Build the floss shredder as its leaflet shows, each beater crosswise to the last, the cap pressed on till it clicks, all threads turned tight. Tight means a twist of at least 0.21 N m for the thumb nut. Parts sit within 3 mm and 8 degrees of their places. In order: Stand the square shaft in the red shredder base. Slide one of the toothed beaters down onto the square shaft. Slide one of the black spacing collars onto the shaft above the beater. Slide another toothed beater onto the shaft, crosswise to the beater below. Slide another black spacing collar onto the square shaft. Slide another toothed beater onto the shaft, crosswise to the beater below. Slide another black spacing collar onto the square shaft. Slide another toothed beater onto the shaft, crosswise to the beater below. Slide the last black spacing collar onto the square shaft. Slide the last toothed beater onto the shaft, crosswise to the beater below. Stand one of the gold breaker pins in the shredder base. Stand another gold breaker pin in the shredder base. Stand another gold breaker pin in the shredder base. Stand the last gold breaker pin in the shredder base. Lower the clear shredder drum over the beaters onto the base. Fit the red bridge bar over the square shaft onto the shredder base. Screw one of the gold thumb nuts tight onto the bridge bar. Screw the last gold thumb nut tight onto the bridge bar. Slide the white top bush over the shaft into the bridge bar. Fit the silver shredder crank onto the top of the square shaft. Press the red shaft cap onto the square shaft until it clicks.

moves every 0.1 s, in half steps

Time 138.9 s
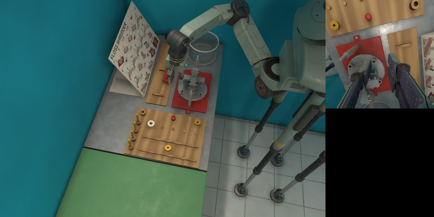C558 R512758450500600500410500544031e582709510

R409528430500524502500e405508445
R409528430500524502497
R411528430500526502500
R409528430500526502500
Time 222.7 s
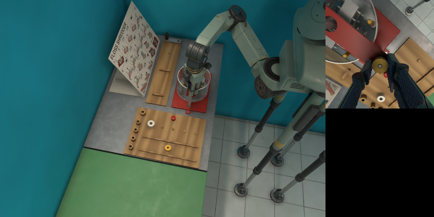C558 R533763442500600500537500407027e583721515

R500500500500616500500
R500500500500618500500
R500500500500618500500e515468494
R502500500500620500500e502498500
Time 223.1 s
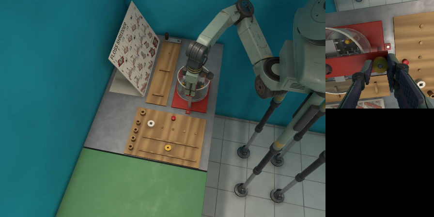C558 R533763442500600500457500410027e588711514

R502500500500618500500e500500500
R502500500500618500500e500500498
R500500498500618500500e494506501
R500500498500618500500e496504501
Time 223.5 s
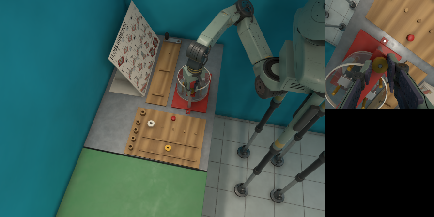C558 R533763442500600500404500472027e588712514

R500500498500616500500e500496498
R500500498500618500500e500498498
R500500498500618500500e498500500
R500500498500620500500e496502501
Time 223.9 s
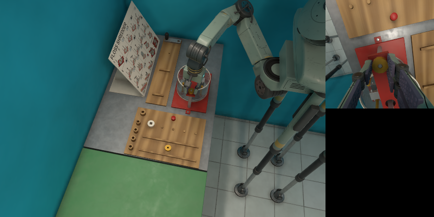C558 R534763442500600500414500552027e588712514

R500500498500620500500e498500500
R498500498500616500500e502494498
R498500498500618500500e500500500
R498500498500618500500e496508503
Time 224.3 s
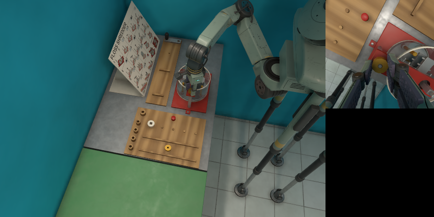C558 R533763442500600500481500598027e587711514

R498500500500618500500e500502502
R498500500500618500500e500502502
R498500500500620502500e504494499
R498500500500618502500e502498500
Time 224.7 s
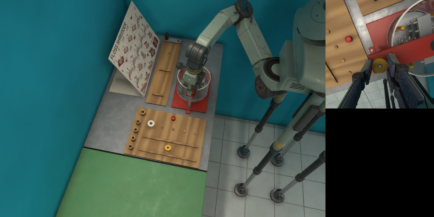C558 R533763442500600500560500580027e587712514

R498500500500618500500e496506503
R498500500500618500500e504494499
R498500500500616500500e510482497
R498500500500596500500e506492499
